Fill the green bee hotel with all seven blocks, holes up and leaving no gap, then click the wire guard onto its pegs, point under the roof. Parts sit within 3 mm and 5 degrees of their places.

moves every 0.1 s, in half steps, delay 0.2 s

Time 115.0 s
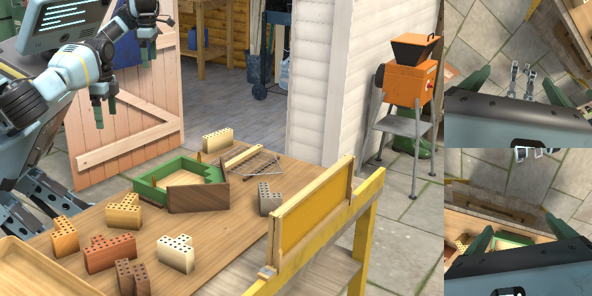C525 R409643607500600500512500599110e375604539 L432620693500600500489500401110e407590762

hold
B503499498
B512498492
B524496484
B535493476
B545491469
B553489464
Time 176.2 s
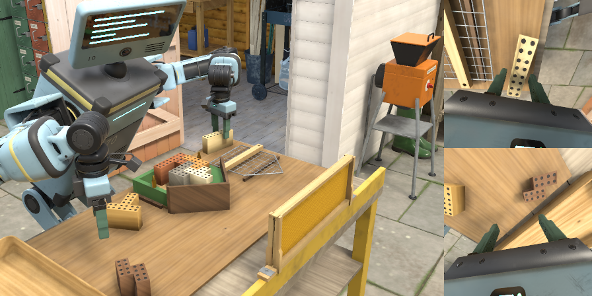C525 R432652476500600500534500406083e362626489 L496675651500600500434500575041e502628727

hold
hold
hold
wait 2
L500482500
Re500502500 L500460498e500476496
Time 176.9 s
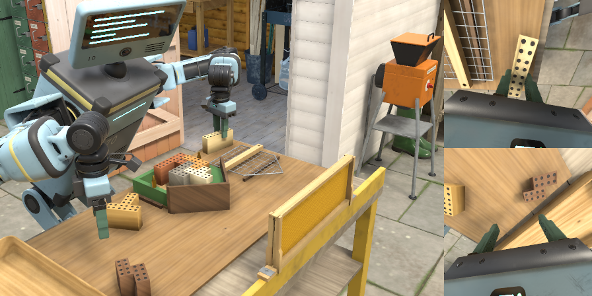C525 R432652476500600500534500406083e362626489 L496675651500600500434500575028e502628727

Re496494502 L497430492500496500500e503464488
L491408483500490500500e508456475
L481408466500480500500e514446455
L472422452500472502500
L465450441500466502500
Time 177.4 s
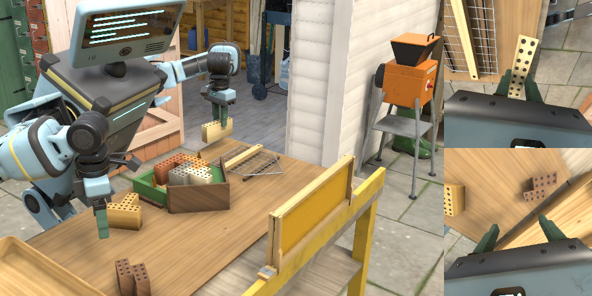C525 R432652476500600500534500406083e361625489 L495661649500600500431500573028e503622724

L463478437500462500500
L463494435500460500500
L463498435500462500500e510468431
L463500437500462500500e504466430
L463500437500462500500e502470430
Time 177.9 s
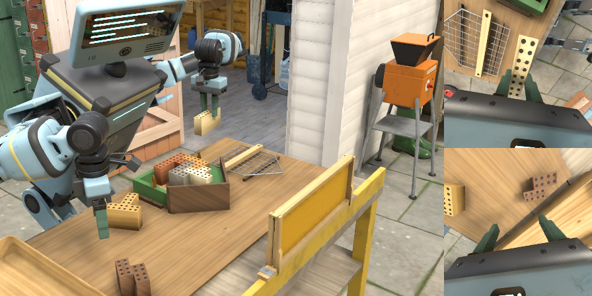C525 R432652476500600500534500406083e362625489 L485649632500600500410500544028e508608702

L463500437498462500500e498472430
L463500435498460500500e494472429
L463500435500460502500e490472429
L463498435500462502500
L463498437498462500500
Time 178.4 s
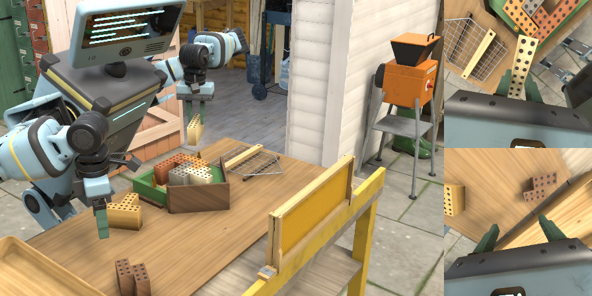C525 R432652476500600500534500406083e362625489 L476649616500600500401500513028e507602686

L463500437498462500500
L463500437500462500500
L463500437500462500500e469476433
L463500435500462500500e465474437
L463498435498460500500
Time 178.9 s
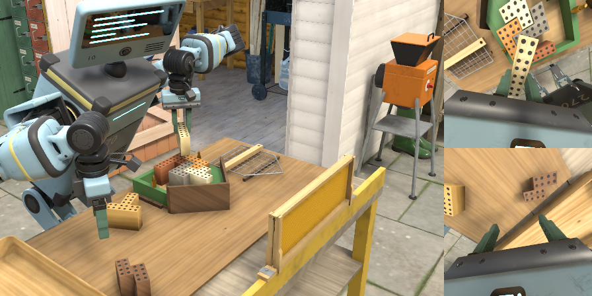C525 R432652476500600500534500406083e362625489 L465649597500600501404500473028e500594663

L463500437498460500500
L463500437500462500500e469502435
L463500437500464500500e471514433
L465500437500464500500
L468500445498466500500
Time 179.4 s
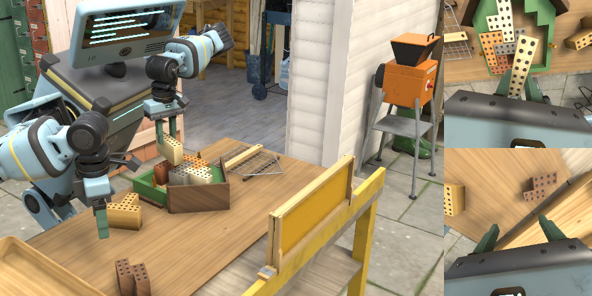C525 R432652476500600500534500406083e362625489 L455649580500600501420500440028e491592645

L473500456498472500500
L482498470500482500500
L489498481500488500500
L497500490
hold
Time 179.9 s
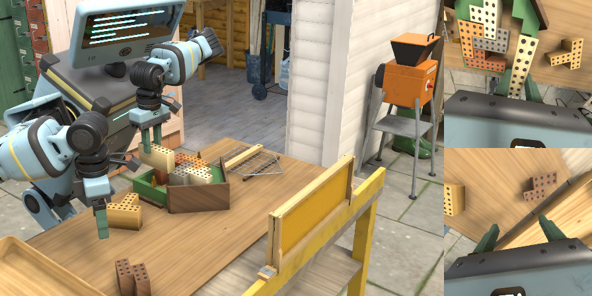C525 R432652476500600500534500406083e362625489 L448649568500600501437500422028e483592635

hold
hold
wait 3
L502518500
L504536500
R500500500 L502540500
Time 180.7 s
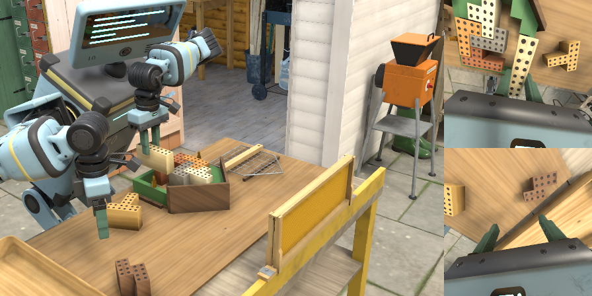C525 R432652476500600500534500406083e362625489 L448650567500600500438500421028e484593635

L502534500
L500530500e500506496
L498526500
L500520500
L500512500
